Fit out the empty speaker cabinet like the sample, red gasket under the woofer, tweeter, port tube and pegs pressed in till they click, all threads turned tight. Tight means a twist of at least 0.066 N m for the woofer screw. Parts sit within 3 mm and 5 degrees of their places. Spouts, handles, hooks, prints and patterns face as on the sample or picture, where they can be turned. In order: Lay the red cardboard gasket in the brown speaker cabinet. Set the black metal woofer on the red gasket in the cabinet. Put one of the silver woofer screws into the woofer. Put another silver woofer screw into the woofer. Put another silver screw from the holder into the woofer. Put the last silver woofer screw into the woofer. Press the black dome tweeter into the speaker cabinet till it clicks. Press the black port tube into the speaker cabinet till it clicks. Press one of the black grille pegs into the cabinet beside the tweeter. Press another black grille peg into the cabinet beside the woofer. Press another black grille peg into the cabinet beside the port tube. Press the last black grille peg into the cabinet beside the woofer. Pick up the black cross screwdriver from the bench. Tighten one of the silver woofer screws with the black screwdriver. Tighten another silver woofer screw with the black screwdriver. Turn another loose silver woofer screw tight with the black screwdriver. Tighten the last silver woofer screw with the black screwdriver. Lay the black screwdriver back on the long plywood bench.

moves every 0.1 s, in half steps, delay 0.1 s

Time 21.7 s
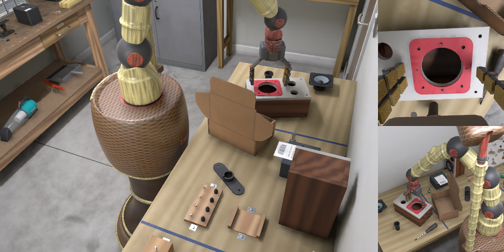C541 R569699539500600500400500506120e495556528

R574494533500504500500
R598504544500510500500
R612506551500516500500
R617510555499520497500
R618512557499520497500
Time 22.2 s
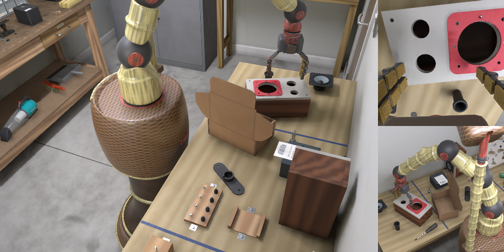C541 R593699550499600500401499515120e513569534

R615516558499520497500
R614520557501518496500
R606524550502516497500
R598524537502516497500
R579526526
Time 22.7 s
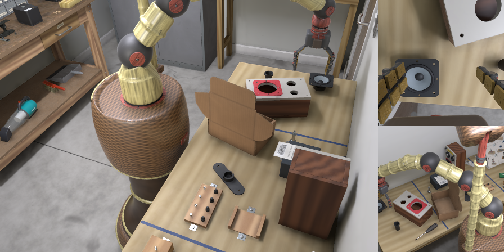C541 R624705564498600500405499531120e533594542

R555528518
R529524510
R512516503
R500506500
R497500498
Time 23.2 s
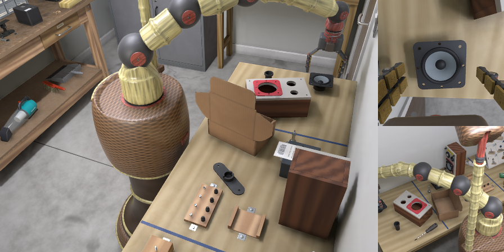C541 R635712568499600500406499534120e538606544

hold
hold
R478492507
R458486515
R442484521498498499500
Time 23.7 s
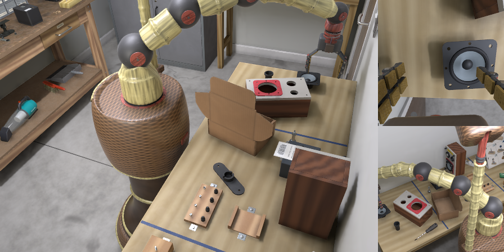C541 R633712569500600500406500534120e536602545

R439488522500496500500
R454500515
R476508508
R491508503
R496502499
